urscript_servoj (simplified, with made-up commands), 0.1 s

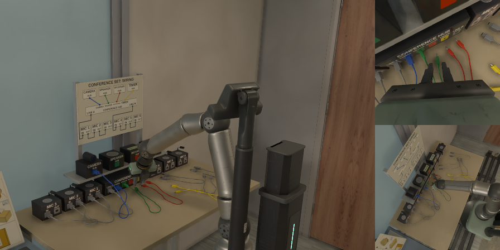R joints 5 11 9 115 -29 30 48, 567 -21 50, 46 -19 -87, -38 -92 0, 21. Torso joints 213. Base. Camera -650 1101 806, 62 -73 -28, -76 -65 4
servoj([0.0907, 0.1992, 0.1560, 2.0010, -0.5117, 0.5203, 0.8423])
rq_move(205)
set_torso([0.213])
set_base([0.000, 0.000, 0.0000])

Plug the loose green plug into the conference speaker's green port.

servoj([0.0886, 0.1981, 0.1539, 2.0021, -0.5161, 0.5209, 0.8505])
